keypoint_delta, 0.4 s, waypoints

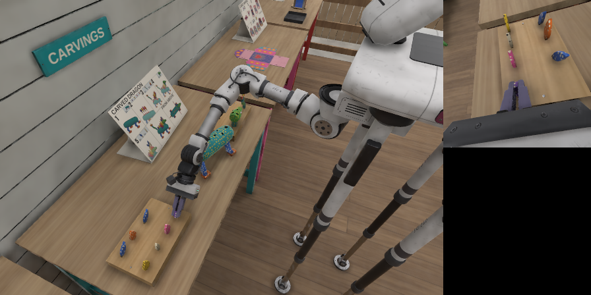R -152 860 492, -26 73 -64, -93 0 38, 7. Base. Camera 933, 1 72 69, 100 -2 0

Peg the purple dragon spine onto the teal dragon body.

R557401610461501515477501518
